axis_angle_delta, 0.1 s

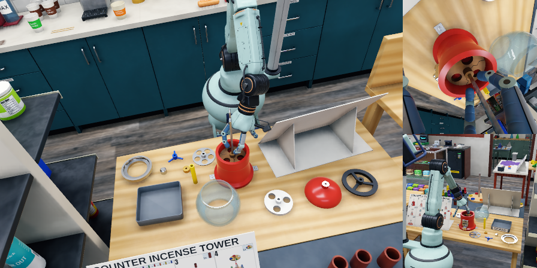R 388 -115 151, 20 -36 -91, 46 -79 41, 95, tips 0 -118 121, 21 12 147, -21 12 147. Base. Camera 1082 -255 939, -71 3 -70, 16 98 -12

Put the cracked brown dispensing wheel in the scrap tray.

position: 0.0 0.0 -2.3; rotation: -0.46 -0.78 0.43 0.3; gripper: 9.5; thumb: 0.0 -0.1 0.0; index: 0.0 0.0 0.0; middle: 0.0 0.0 0.0
base: 0.0 0.0 0.0
